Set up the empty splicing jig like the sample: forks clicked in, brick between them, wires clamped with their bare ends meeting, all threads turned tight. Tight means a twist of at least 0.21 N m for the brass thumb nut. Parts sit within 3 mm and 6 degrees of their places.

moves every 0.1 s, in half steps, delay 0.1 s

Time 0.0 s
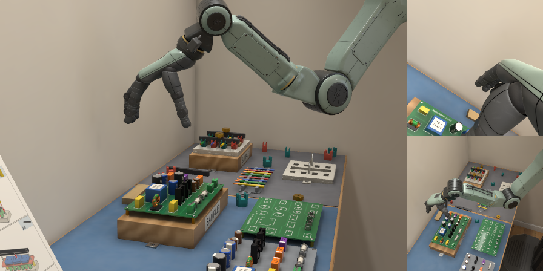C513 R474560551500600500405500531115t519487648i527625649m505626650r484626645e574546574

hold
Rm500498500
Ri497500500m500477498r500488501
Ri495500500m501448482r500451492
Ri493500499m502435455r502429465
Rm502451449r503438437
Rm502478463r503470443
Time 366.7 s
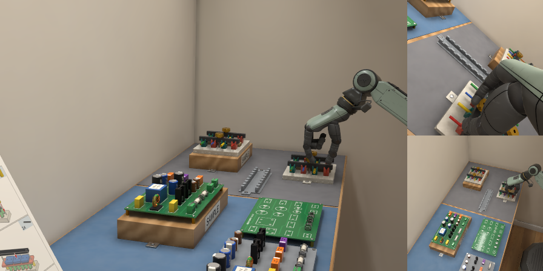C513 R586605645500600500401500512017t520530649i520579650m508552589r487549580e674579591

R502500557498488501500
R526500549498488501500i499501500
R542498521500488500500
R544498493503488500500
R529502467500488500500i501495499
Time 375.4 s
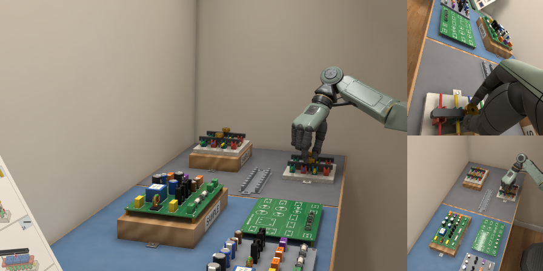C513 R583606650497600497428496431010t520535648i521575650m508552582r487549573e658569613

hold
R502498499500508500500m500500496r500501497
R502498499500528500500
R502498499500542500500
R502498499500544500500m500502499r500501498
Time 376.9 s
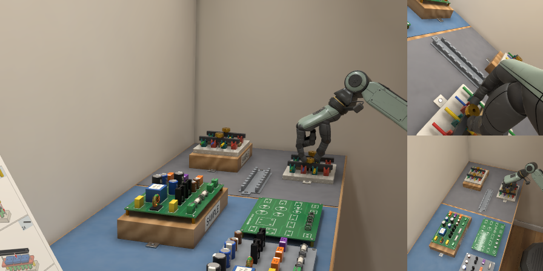C513 R583606650496600500401496510009t513536648i522574650m509554576r486552568e672579594

Rt515525492
hold
Rt516525492
hold
hold
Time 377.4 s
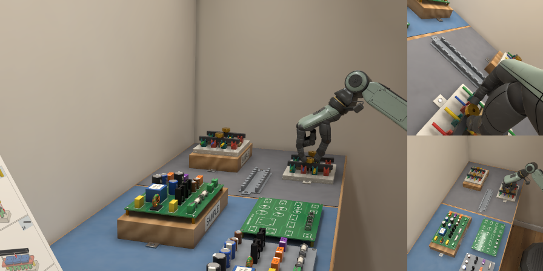C513 R583606650496600500401496510009t514536648i522574650m509554576r486552568e673579594

Rt515528490i503475490
R500500500500504500500t515531489i504473489
R500500500500516500500i505472489
R502498499500528500500
R502500499500534500500
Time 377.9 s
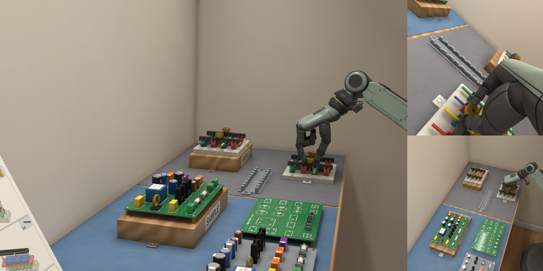C513 R583606650496600500402496517009t516536648i522574650m509554576r486552568e673579592

R502500499500536500500t515531488i504472488
R500500497500534500500
R502500499500532500500
R502498499500520500500
hold
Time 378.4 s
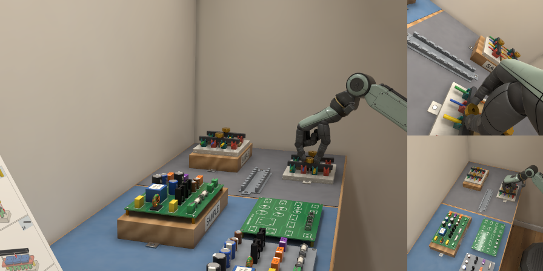C513 R583606650497600501411497545009t517536648i521575650m509554576r486552568e676580588

R500500500502504499500
hold
R500498497
hold
R499500498500504500500t515531488
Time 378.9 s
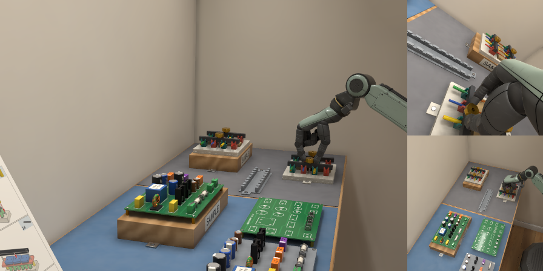C513 R583606650497600502411497546009t518536648i522574650m509554576r486552568e676580588

R500500497500516500500
R500498497500530500500
R499500498500538500500
R500500497500540500500
R500498497501538502500
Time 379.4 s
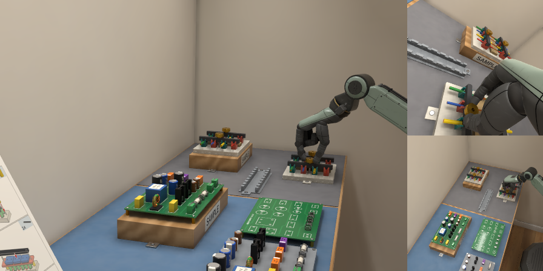C513 R583606650498600502424497564010t520536648i522574650m509554576r486552568e676580586

R499500498500536500500
R499500498500524500500
hold
Rt506527489
Rt490519492i504472488
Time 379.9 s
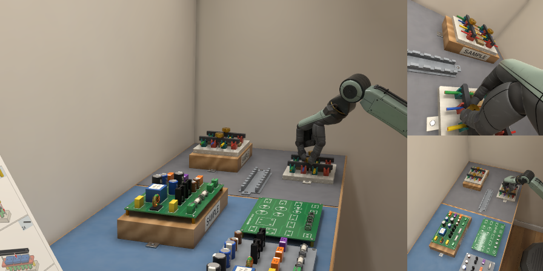C513 R582606650497600503438496578000t535554643i522571649m509554576r486552568e675580585

Rt489506499i504474489
hold
R510496494t491503500
R510492496t492495503i500483493m500499503r501499502
R510488496499498498500t489479507i498499499m499498508r501499506
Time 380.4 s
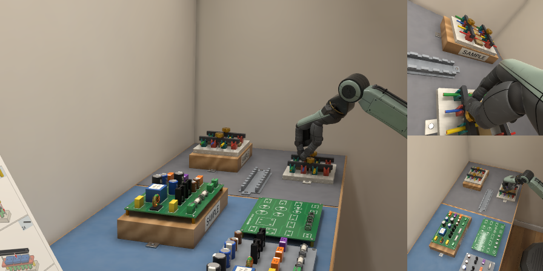C513 R582605650497600503438496579000t534562640i525568649m509554576r486552568e675580586

R510480496499492498500t487469508i497513501m499500509r501496509
R510478496500484500500t487469508i496515501m500500507r500497509
R507488499500476500500t489473504m500500503r500499506
R501494502500474500500t496491501m500500503r500500503
R497496503500474500500t499498500i499501500
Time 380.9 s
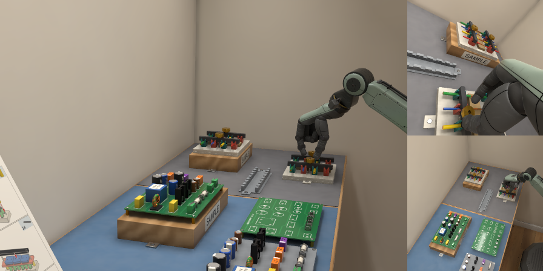C513 R583601650497600503428496569021t519528649i520583650m508553586r487548579e675580587

R498496501500474500500t501503500m500500502r500500501
R500496500500474500500m500500502
R502496499500474500500
R501498502500474500500m500500501
R500500503500474500500
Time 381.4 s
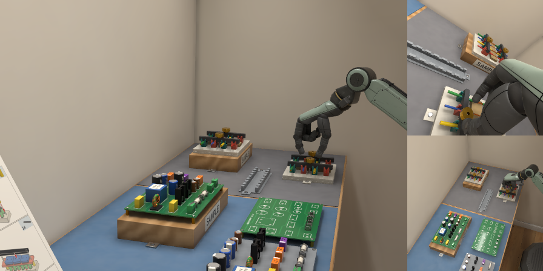C513 R583600650497600502414496551020t519529649i520584650m508553589r487548580e674580588

R500500500500474500500
R500500500498472501500
R501498502498474501500
R500498500499474498500
R500502500499476498500
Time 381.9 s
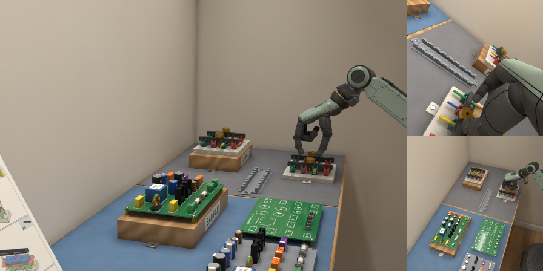C513 R583600650496600501403496525020t519529649i520584650m508553589r487548580e672579593

R500502500500482500500
R500500500500490500500
R500500500
hold
R500500500500500500500
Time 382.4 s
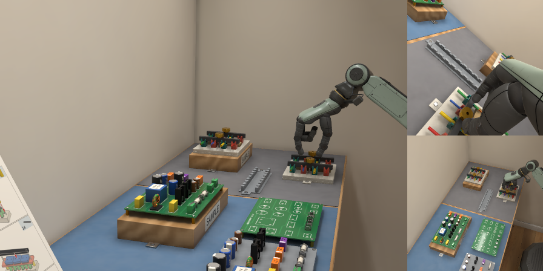C513 R583601650496600500401496514020t519529649i520584650m508553589r487548580e671578595

R500502500
R500510500
R500518500
R499520498
R499518498
R500512500
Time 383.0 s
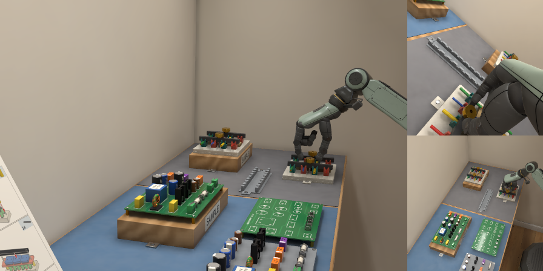C513 R583605650497600500401497514020t519529649i520584650m508553589r487548580e672579593

R500506500
hold
hold
Rt500504500i500496500
Rt500505500i501494500
Rt500505500i501494500
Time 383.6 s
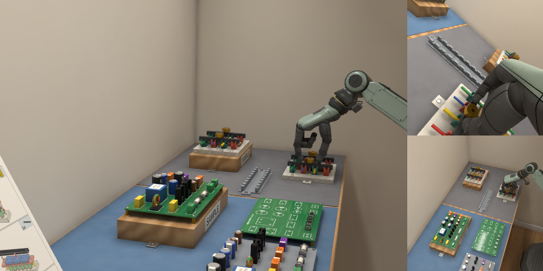C513 R583606650496600500401496514018t519530649i520582650m508553589r487548580e673579593

Rt500505500i501494500
Rt500500499i500494500
Rt500501500i500499500
Rt501510497i501490497m500499499r500500499
Rt502521495i503482494m500500496r500500496
Rt503528491i504476491
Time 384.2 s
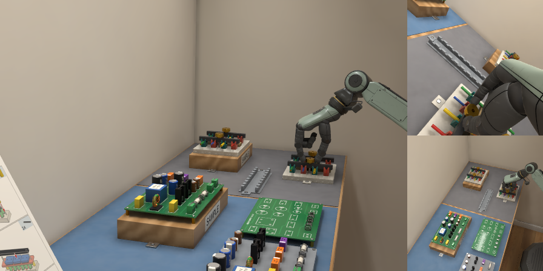C513 R583606650496600500401496514011t519534649i521575650m508553588r487548579e673579593

Rm500500496r500500496
Ri504475491m500500496r500500497
Rt501519495i503482494r500500497
Rt501512497i502489497m500500496r500500497
R501500502m500500496r500501497
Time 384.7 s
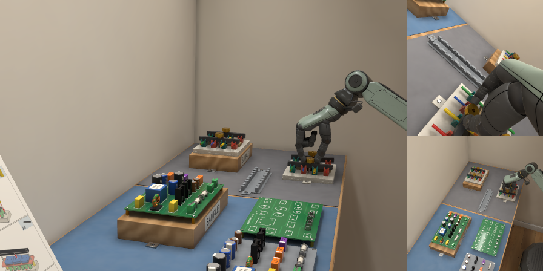C513 R583606650496600500401496514010t520535649i521575650m508553582r487548573e673579593

Rr500501497
Rt500512497m500500497r500501497
R500500500500502500500m500500497r500501497
R500500500500516500500
R501500502500532500500
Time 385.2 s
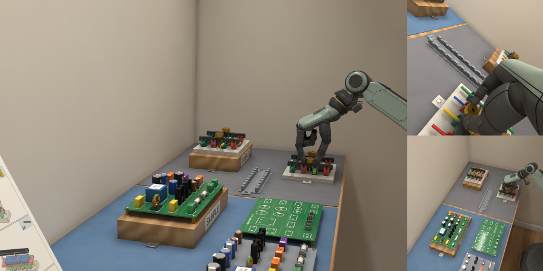C513 R583606650496600500401496516011t520534649i521576650m508553577r487550569e673579593

R501500502500538500500m500501499r499502499
R501500502500538500500
R501500502500538500500t503513497i501487496
R500500500502538499500t504513497
R500500500502538499500t505513497
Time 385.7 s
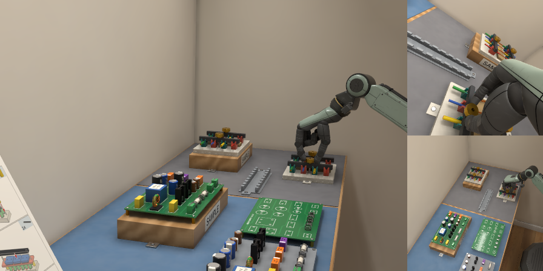C513 R583606650497600501415497553010t516535648i521575650m508554576r486552567e676580587

R500500500501536502500t506514497i502486496
R502500499501522502500t507517496i502484495
Rt509520495i503482494
R501500502t510522494i503479493
Rt510524493i503477492
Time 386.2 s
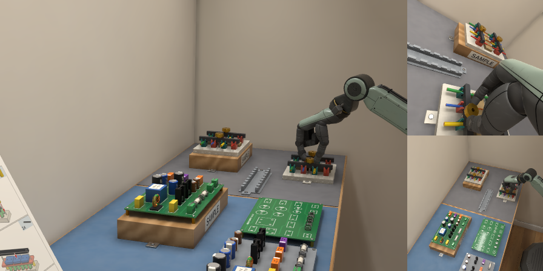C513 R583606650497600503425496566009t515536648i522574650m508554576r486552567e676580586

Rt510525492i503476491
Rt511525492
R503500500500502500500t512528490i505474490
Rt512531489i505472489
Ri505471488
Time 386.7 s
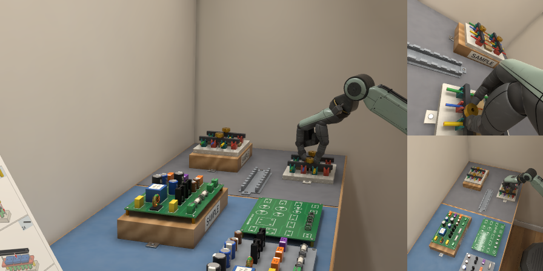C513 R583606650497600503425496566009t516537648i523574650m508554576r486552567e676580586

R499500498
R499500498499504498500
R502500499500514500500t512531488
R502500499500526500500
R500500497500532500500t513531489
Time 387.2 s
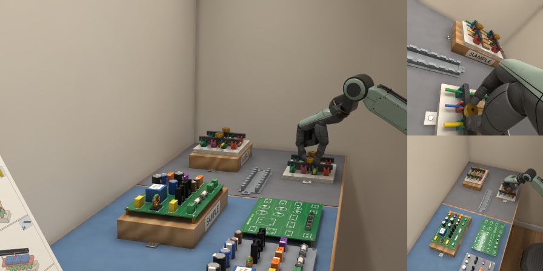C513 R583606650497600503430496571008t515537648i522574650m508554576r486552567e676580586

R502498499500532500500
R502498499502520499500t517530489
hold
R503498500500504500500
Rt519531489
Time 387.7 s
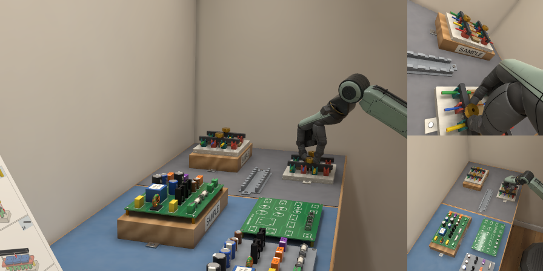C513 R583606650498600503443496582008t512537648i523574650m508554576r486552567e675580585

hold
Rt520531488
Rt516524493i502478492
Rt506508499i500492498
R502498499499502498500t499500500i500501500
Rt500499500
hold
Rt502499500i500500499
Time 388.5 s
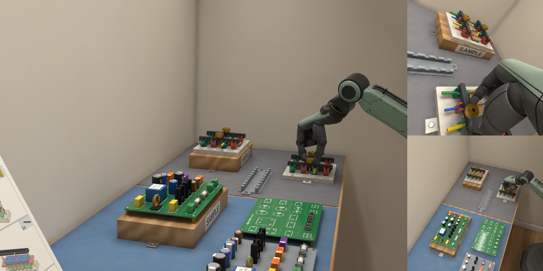C513 R583606650498600503444496583010t511536648i523577651m508554576r486552567e674580585

Rt501497500i499501500
R501500502t503492500i498506499m500499504r500498503
Rt505491500i497510499m500499507r501497507
Rt505493500i497509499m500500507r501497508
Rt504497500i498504500m500500507r501498508
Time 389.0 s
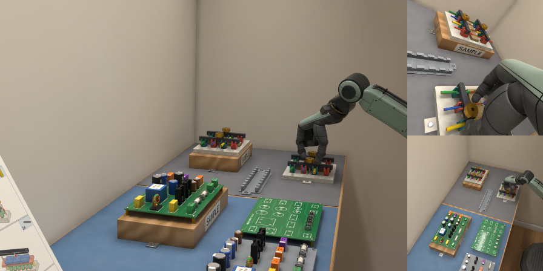C513 R583606650498600503444497583024t516527648i520586649m508553582r487549573e674580585

Rt503500501m500500507r500499506
Ri500498501
R500498500
R500496500i500499500m499500502
R500494500
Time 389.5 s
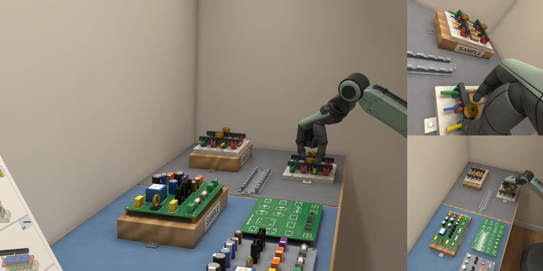C513 R583605650498600503444497583024t519527649i520586650m508553589r487548579e674580585

R500492500
R500482500
R499466498
R497442497
R498424494499500498500
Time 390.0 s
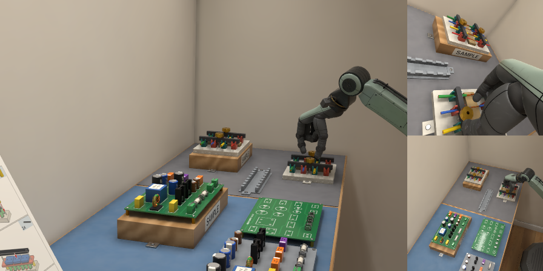C513 R583599650498600503444496583023t519527649i520586650m508553590r487548579e673580586

R495416483
R489420470497500497500
R486442459
R485466455497500497500
R486486457
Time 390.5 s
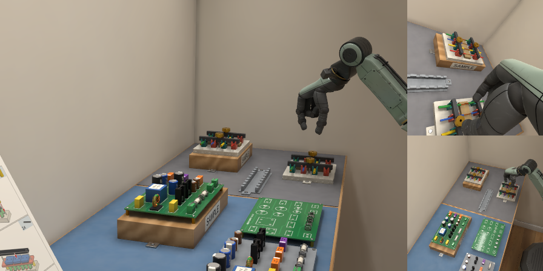C513 R581580642499600502444498583023t519527649i520586650m508553590r487548579e663577590

R487496464
R487500464
R487500464497500500500
R488506465
R491512471
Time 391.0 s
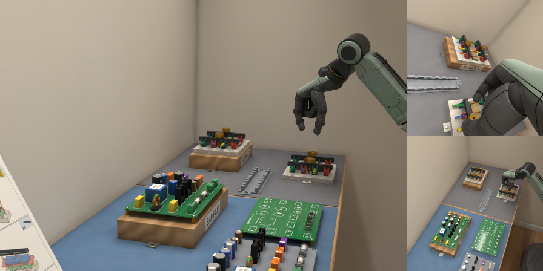C513 R577579631500600500444500583023t519527649i520586650m508553590r487548579e660577587

R495518483
R498520494
R500514500
hold
hold
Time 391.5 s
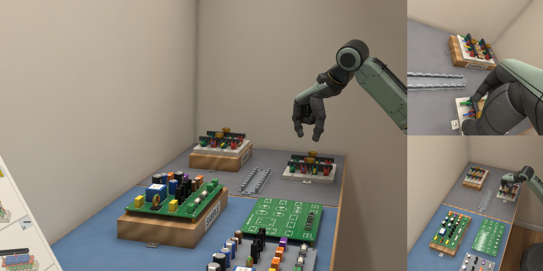C513 R576583629500600500444500583023t519527649i520586650m508553590r487548579e662577585

hold
hold
hold
hold
hold
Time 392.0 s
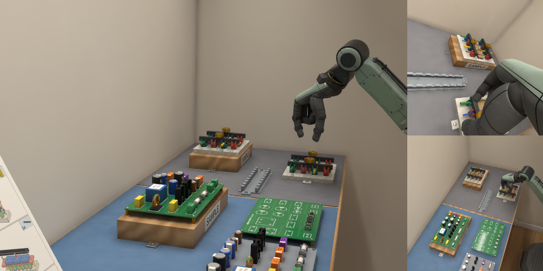C513 R576583629500600500444500583023t519527649i520586650m508553590r487548579e662577585

hold
hold
hold
hold
hold
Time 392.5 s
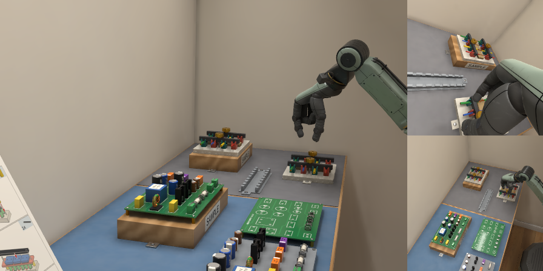C513 R576583629500600500444500583023t519527649i520586650m508553590r487548579e662577585

done
